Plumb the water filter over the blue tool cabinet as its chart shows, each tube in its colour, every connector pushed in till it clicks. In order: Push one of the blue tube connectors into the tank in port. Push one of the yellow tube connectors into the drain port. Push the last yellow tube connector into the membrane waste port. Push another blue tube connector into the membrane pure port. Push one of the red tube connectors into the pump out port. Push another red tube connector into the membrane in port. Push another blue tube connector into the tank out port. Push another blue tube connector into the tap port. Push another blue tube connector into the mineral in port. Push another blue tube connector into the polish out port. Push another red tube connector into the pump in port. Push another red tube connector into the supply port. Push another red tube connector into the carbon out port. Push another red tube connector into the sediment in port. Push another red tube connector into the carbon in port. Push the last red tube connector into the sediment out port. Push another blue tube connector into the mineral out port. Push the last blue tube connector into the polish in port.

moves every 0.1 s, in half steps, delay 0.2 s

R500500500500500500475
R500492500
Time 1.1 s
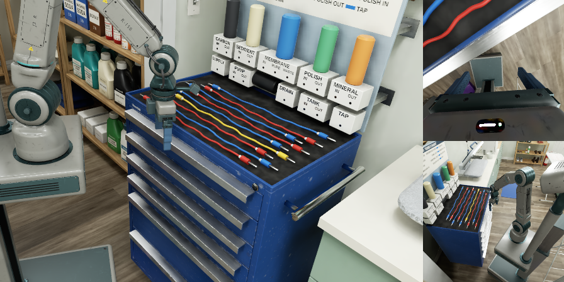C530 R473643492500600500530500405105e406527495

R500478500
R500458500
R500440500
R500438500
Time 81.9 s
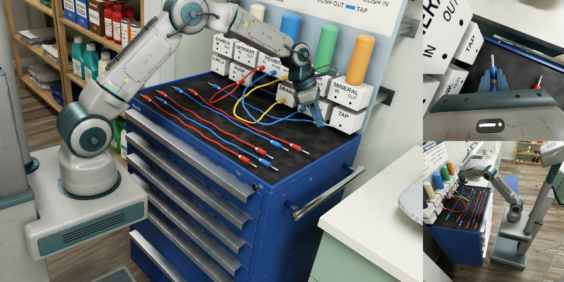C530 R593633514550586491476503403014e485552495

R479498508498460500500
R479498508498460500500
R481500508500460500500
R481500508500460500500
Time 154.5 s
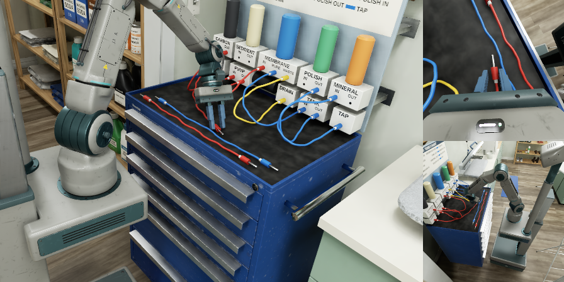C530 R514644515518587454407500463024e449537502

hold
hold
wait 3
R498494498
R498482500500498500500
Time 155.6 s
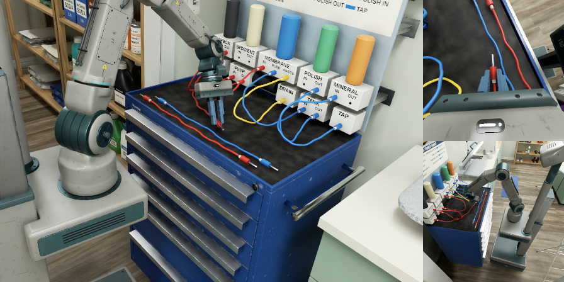C530 R514637516521587455410500456014e447534498

R497444536500462500500
R497446538500460500500
R499450540500460500500
R499452542500460500500
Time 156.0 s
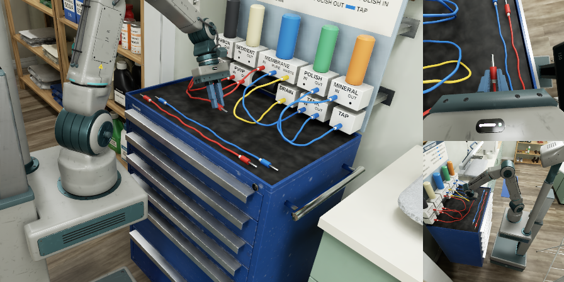C530 R514625525533587464427499432014e442531491

R499454544500460500500
R500456546500460500500
R500460548500458500500
R500464550500458500500
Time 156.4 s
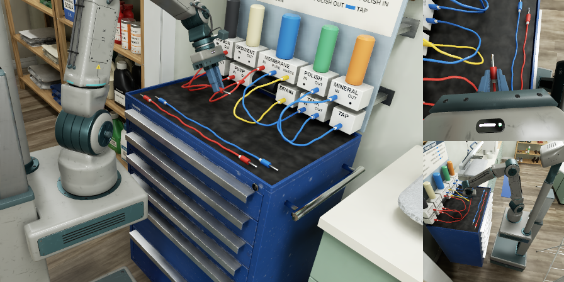C530 R514616533541587473447499415014e439529486

R500468554500460500500
R500478556500460500500
R502488558500460500500
R503496560502460500500
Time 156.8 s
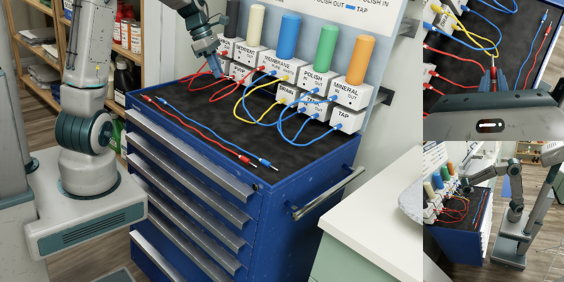C530 R514609546548587488478499402014e438528485

R503498562502460500500
R503500562500460500500
R503504562500460500500
R503506564502458500500
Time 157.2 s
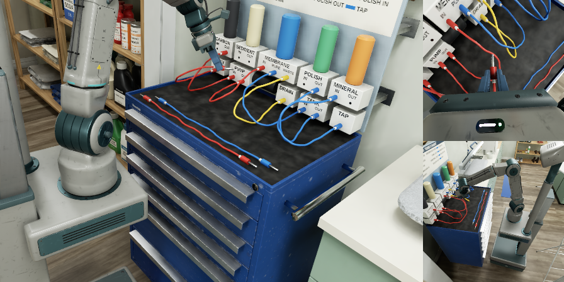C530 R515609559549587502507499400014e440529487

R503508562502458500500
R505508562500460500500
R505510562500460500500
R505510564500460500500
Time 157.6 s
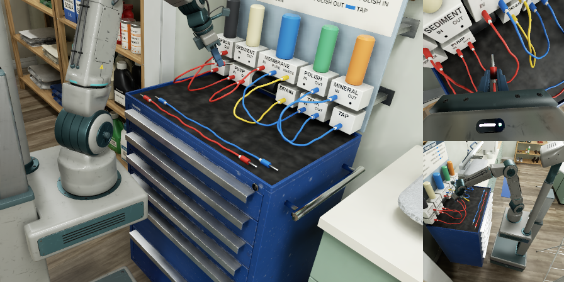C530 R515611570547587515533499405014e442531491

R507510560502460500500
R509510562502460502500
R512510557500466502500
R516510549500476500500
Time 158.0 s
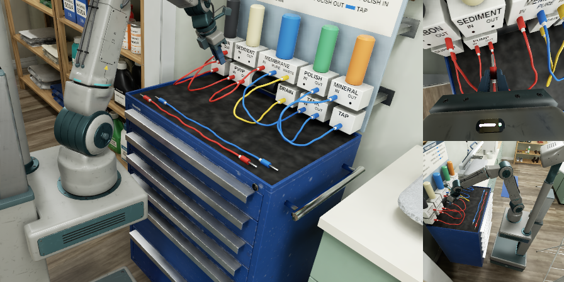C530 R517613585539587530561500421014e448534496

R517506535502486500500
R514504521
R509502507
hold
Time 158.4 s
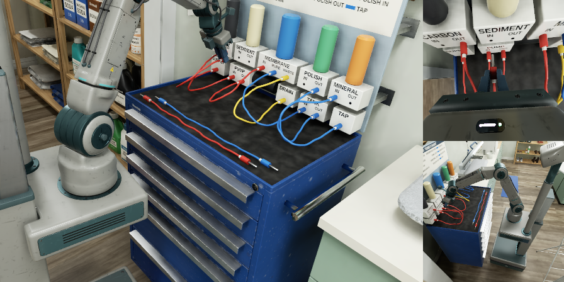C530 R520614591536587533568500426014e454537501

hold
hold
R511500511
R522500520
R524504522
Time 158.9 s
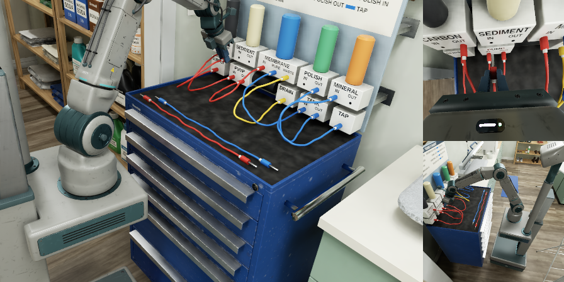C530 R520614592536587533568500426014e454538502

R519504519
R515506515
R517506515
R524504520
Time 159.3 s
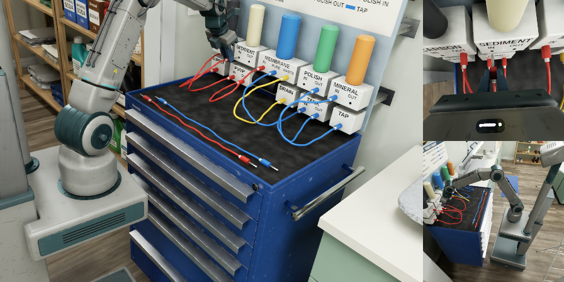C530 R525615596536587533568500426014e458541506

R530498528
R532500530
R530500528
R528500526
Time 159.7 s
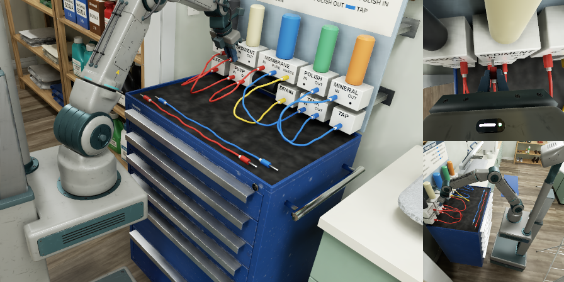C530 R529615600536587533568500426014e461545510

hold
R509498509
R504498504
R502498504
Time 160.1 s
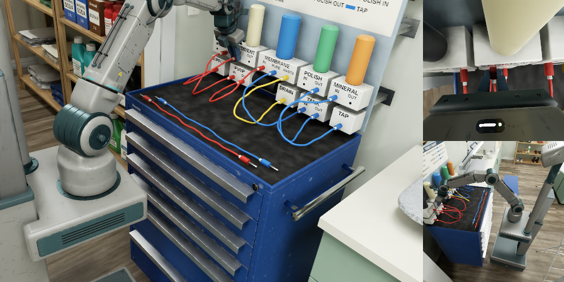C530 R531616602535588532568500426014e463547512

hold
R504498504
hold
R504498504502500498515
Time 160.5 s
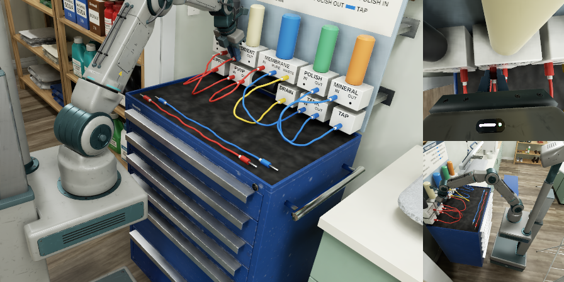C530 R531616602536588532568500426014e463547511

R502498504
R500498500
R493492492
R489478489
R481468483500496500500
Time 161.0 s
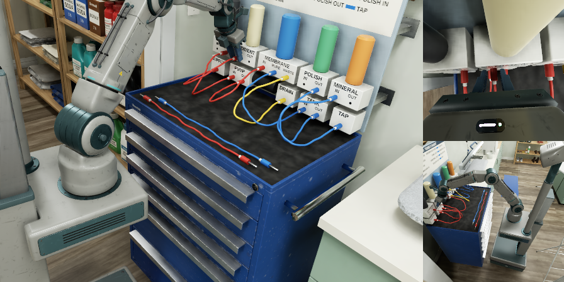C530 R531615602536587533568500426029e462546510

R470460476500492500500
R457466469500484500500
R445478464500476500500
R437492463500468500500
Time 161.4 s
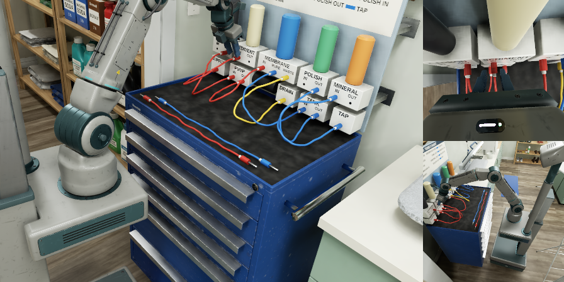C530 R527608598535587535571500429029e458540504

R433500461500464500500
R431504459500462500500
R431504461500462500500
R431502461500462500500
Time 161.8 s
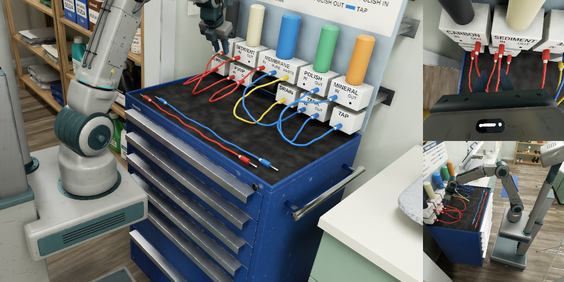C530 R511607589525587543587499451029e453533491

R433504461500462502500
R431504461498460502500
R431504461498460500500
R431504463500460500500
